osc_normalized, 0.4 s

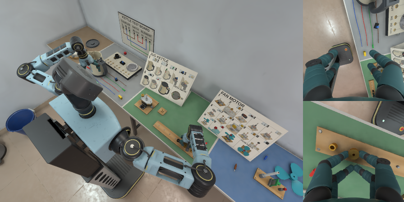R 401 -376 28, 0 0 -100, -34 94 0, 19, tips 18 -17 131, 19 18 131, -19 7 127, -19 -6 127. L 291 401 270, 7 -6 -100, 96 -26 8, 72, tips 19 44 131, 19 -44 131, -19 -44 131, -19 44 131. Base. Camera -11 -386 1020, 43 35 -83, 66 -76 2

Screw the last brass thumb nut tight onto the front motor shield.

[0.035, 0.151, 0.204, -0.001, 0.002, -0.130, 0.93, 0.000, 0.000, 0.000, 0.000, 0.000, 0.000, 0.000, 0.000, 0.000, 0.000, 0.000, 0.000, 0.000, 0.000, 0.000, 0.000, 0.000, 0.000, -0.29, 0.000, 0.000, 0.000, 0.000, 0.000, 0.000, 0.000, 0.000, 0.000, 0.000, 0.000, 0.000, 0.000, 0.000, 0.000]
